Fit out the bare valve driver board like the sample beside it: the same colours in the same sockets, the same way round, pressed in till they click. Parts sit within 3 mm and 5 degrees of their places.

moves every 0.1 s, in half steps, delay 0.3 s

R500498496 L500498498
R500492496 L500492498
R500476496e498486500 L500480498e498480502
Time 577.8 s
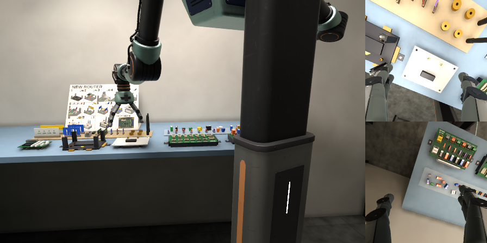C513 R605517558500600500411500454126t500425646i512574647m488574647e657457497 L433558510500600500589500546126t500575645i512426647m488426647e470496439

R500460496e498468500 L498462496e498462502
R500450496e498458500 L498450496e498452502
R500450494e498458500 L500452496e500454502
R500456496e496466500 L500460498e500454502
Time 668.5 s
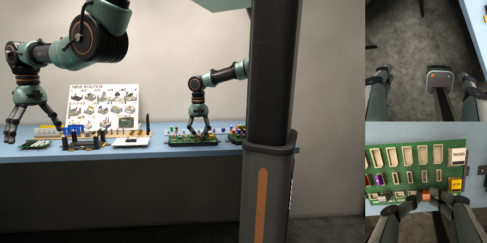C513 R519572499503600501600497505010t500486645i512513646m488512646e584485465 L387546418500600500548500588126t500575645i512426647m488426647e456483380

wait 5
R501500498499502502500
hold
R501502498
R500502500
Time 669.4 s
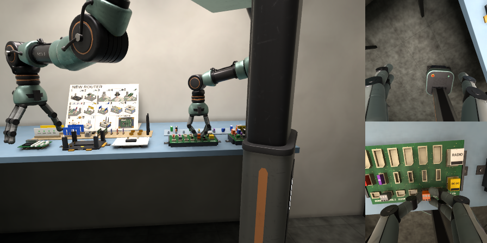C513 R519571499503600501600497505010t500486645i512513646m488512646e584485465 L387546418500600500548500588126t500575645i512426647m488426647e456483380

R500504500
R502506501
R503504500
R502502497
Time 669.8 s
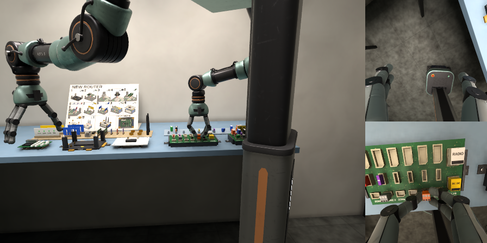C513 R519572499502600500600498505010t500486645i512513646m488512646e584485465 L387546418500600500548500588126t500575645i512426647m488426647e456483380

hold
hold
R501500498t500506498m500497500
R500500500
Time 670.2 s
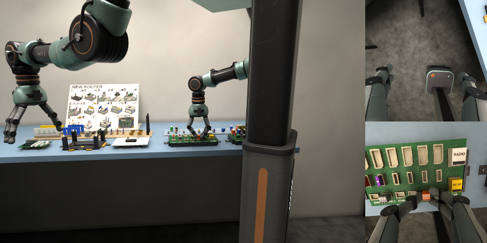C513 R519573499502600500600498505010t500486645i512513646m488512646e584485465 L387546418500600500548500588126t500575645i512426647m488426647e456483380

R500500500
R501500498
hold
hold
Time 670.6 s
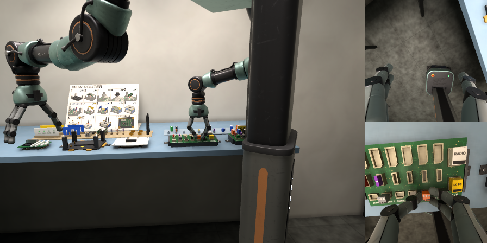C513 R519573499502600500600498504010t500486645i512513647m488513647e584485465 L387546418500600500548500588126t500575645i512426647m488426647e456483380

hold
hold
R501500498t500505498m500496498
hold
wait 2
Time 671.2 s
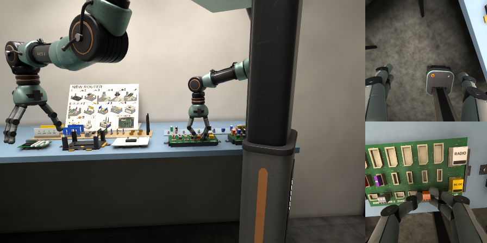C513 R519573499502600500600498505010t500486645i512514647m488513647e584485465 L387546418500600500548500588126t500575645i512426647m488426647e456483380

hold
hold
hold
hold
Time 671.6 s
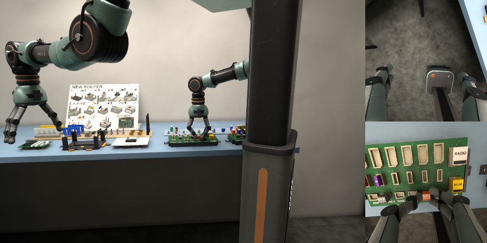C513 R519573499502600500600498505010t500486645i512513647m488513647e584485465 L387546418500600500548500588126t500575645i512426647m488426647e456483380

Rt500502499i500498499m500498499
Rt500499500i500499500m500499500
Rt500499500i500502500m500502500
Rt500498500i500503500m500503500
Rt500496500i500505500m500505500
hold
Rm500503500
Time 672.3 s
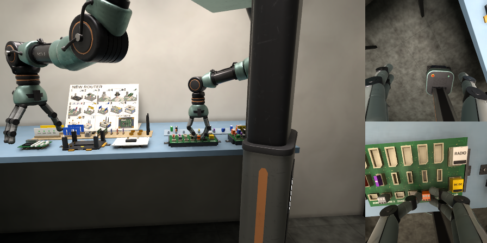C513 R519573499502600500600498505013t500484645i512515647m488514647e584485465 L387546418500600500548500588126t500575645i512426647m488426647e456483380

Ri500501500m500502500
R503496500
R503490500
R503482500500500503500
R502476497502500504500
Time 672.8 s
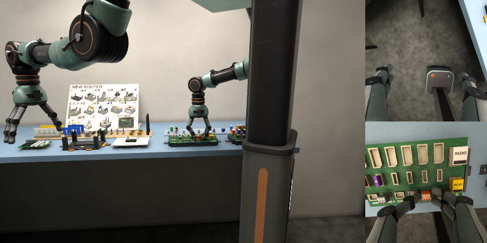C513 R519573499502600500600498505021t500481645i512519647m488518647e584485465 L387546418500600500548500588126t500575645i512426647m488426647e456483380

R508478499502500504500
R517486501
R523494500
R524498501
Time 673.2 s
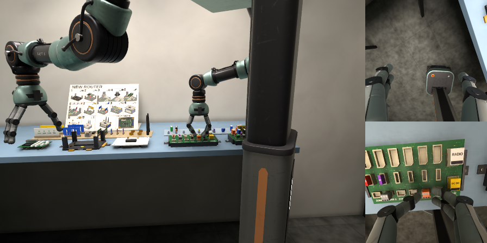C513 R519570499500600501600500505021t500481645i512519647m488519647e587484466 L387546418500600500548500588126t500575645i512426647m488426647e456483380

R520502500
R512504501
R507510498
R506514499
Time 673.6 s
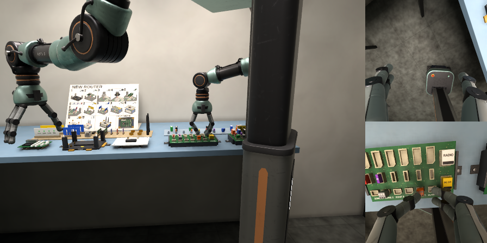C513 R524569500500600501600500505021t500481645i512519647m488519647e591481468 L387546418500600500548500588126t500575645i512426647m488426647e456483380

R507520498
R511528498t500498501
R514530498t500497502
R516532499t500495504
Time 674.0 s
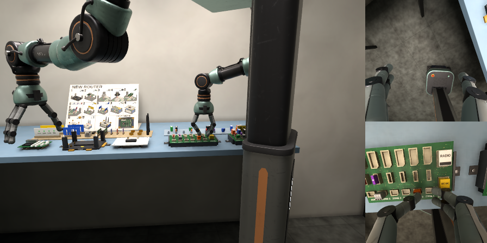C513 R524570500499600501600501505020t500482644i512519647m488519647e591481468 L387546418500600500548500588126t500575645i512426647m488426647e456483380

R518532499t500493505
R523530500t500492506
Rt500490506
R521528499t500489507
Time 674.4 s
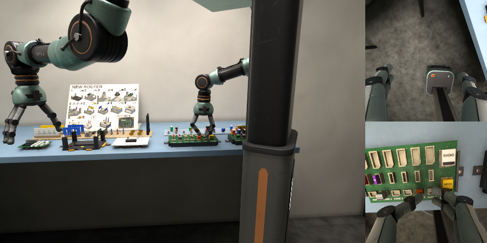C513 R523571500496600502600503505016t500486642i512519647m488519647e591481468 L386546417500600500548500588126t500575645i512426647m488426647e456483380

R518520499t500489506
R514510498t500488506
R508506499t500488505
hold
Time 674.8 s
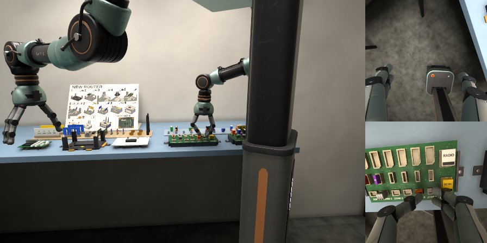C513 R524570500496600502600504505017t500484643i512519647m488519647e592480468 L386546417500600500548500588126t500575645i512426647m488426647e456483380

hold
hold
hold
R502496497
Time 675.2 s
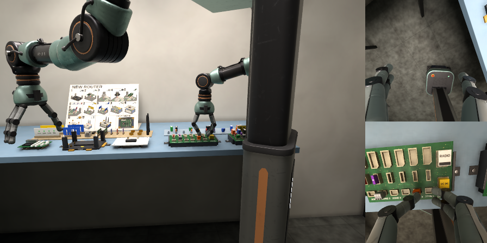C513 R525570500498600501600502505021t500480646i512519647m488519647e592481468 L387546418500600500548500587126t500575645i512426647m488426647e456483380

R503484500
R507478510500496500500t500496501
R516480525500488500500t500505498
R534490554500474500500t500507497
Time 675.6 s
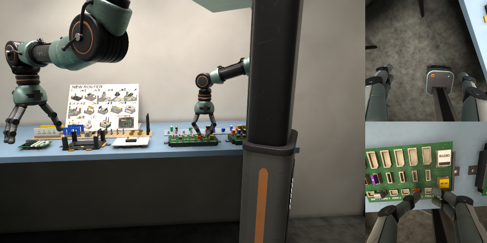C513 R525569499499600501600501505027t500474648i512519647m488519647e593480468 L387546418500600500548500588126t500575645i512426647m488426647e456484380

R549496580500460500500t500507497
R565498597501446498500
R576500605501438498500
R578500602500436500500
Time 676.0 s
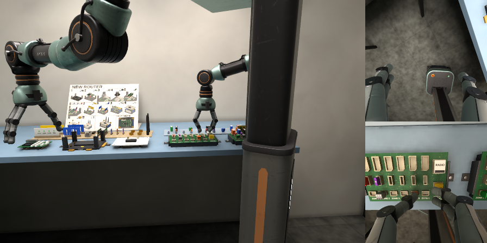C513 R529566508499600501598501517024t500478647i512519647m488519647e598474483 L387546418500600500548500588126t500575645i512426647m488426647e456484380

R585498600500434500500
R588496592500434500500
R589496585501434498500
R591496582503434500500
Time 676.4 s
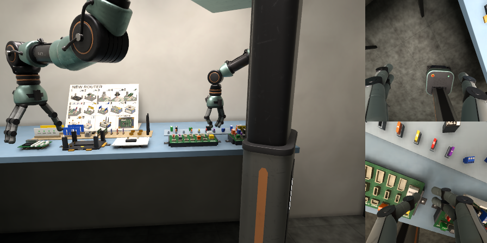C513 R545566529499600501581500558022t500480646i512519647m488519647e603457504 L387546418500600500548500588126t500575645i512426647m488426647e456483380

R590498573502438501500
R592498567500440500500
R590500561501444498500
R588504557501448498500
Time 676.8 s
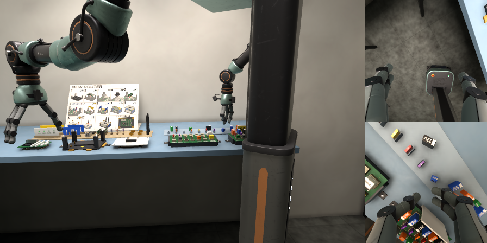C513 R563566548499600501547500588022t500480646i512519647m488519647e602445515 L387546418500600500548500588126t500575645i512426647m488426647e456483380

R582516550501454498500
R576526543500460500500
R555528527500472500500
R532520511501484498500
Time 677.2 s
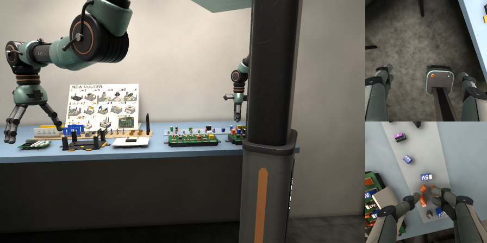C513 R582567561500600501511499599022t500480646i512519647m488519647e601447515 L387546418500600500548500588126t500575645i512426647m488426647e456483380

R513510502
hold
hold
hold
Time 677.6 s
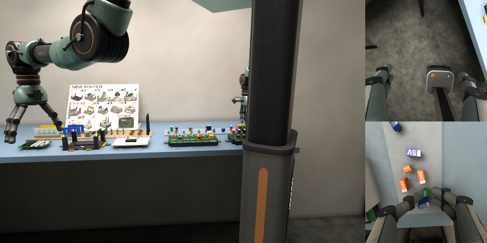C513 R591572567500600500493500600022t500480646i512519647m488519647e598455513 L387546418500600500548500588126t500575645i512426647m488426647e456483380

hold
hold
hold
hold
hold
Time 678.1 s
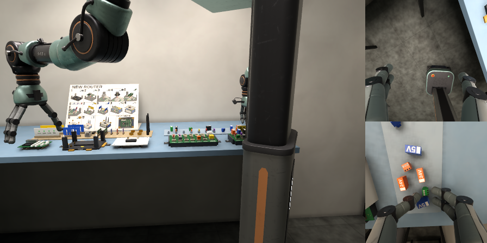C513 R592572567500600501493499600022t500480646i512519647m488519647e598455513 L387546418500600500548500588126t500575645i512426647m488426647e456483380

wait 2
R501502496502496501500
R501506496502490501500
R502512497500490500500
R502516497500492500500
R501518496500494500500
R501518496t500505500i500496500m500495500
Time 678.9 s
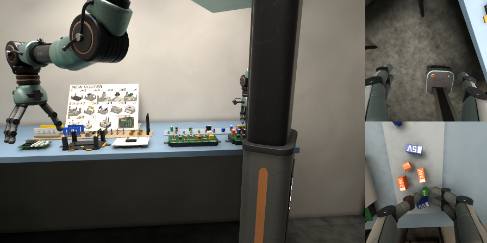C513 R592573567499600501489499599022t500480646i512519647m488519647e597456512 L387546418500600500548500588126t500575645i512426647m488426647e456483380

R500512497i500495500m500494500
R500506497t500505500i500495500
R501500498t500501500i500499500m500499500
Rt500504499i500497499m500497499
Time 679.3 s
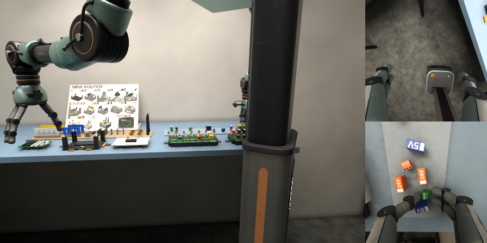C513 R592577566499600501486499599018t500482646i512517647m488517647e593461511 L387546418500600500548500588126t500575645i512426647m488426647e456483380

Rt500506497i500496498m500496498
hold
Rt500505498i500496499m500495499
hold
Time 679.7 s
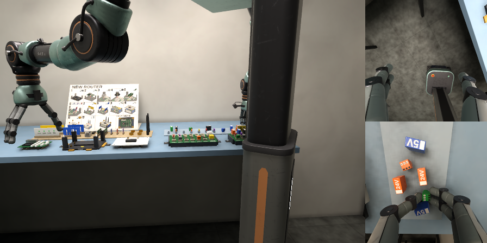C513 R592578566500600501485499599012t500485646i512514647m488514647e593462511 L387546418500600500548500588126t500575645i512426647m488426647e456483380

hold
hold
hold
R500496497
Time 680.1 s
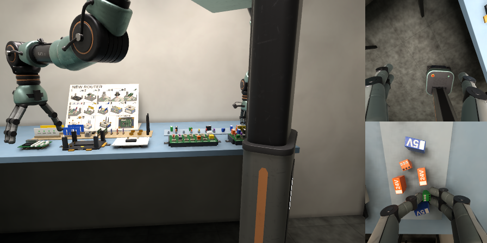C513 R592578566500600501486499599010t500486645i512514646m488513647e593462511 L387546418500600500548500588126t500575645i512426647m488426647e456483380

hold
hold
hold
R501482498
